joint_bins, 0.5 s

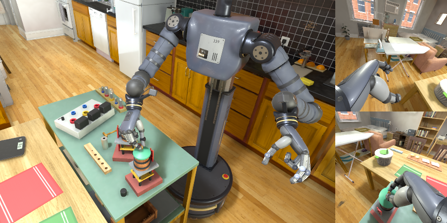R joints 39 12 -38 90 31 -69 47, 608 15 957, -5 49 -87, 100 7 -2, 0, tips 16 37 124, 16 58 125, 7 45 63, -10 43 56, -22 42 51. L joints -7 48 16 128 14 -81 107, 499 461 1056, 71 -15 -68, -21 -98 0, 69, tips 15 -5 125, 23 -89 125, 6 -89 126, -10 -40 66, -21 -39 60. Torso joints 753. Base. Camera 1061 444 1547, -67 -47 -57, -60 80 6

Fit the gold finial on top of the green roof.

128 128 128 128 128 128 128 13 127 117 131 127 139 131 128 128 128 128 128 128 128 128 128 128 128 128 128 128 128 128 185 128 128 128 128 128 128 128 128 128 128 128 128 128 128 128 128 128 128 128
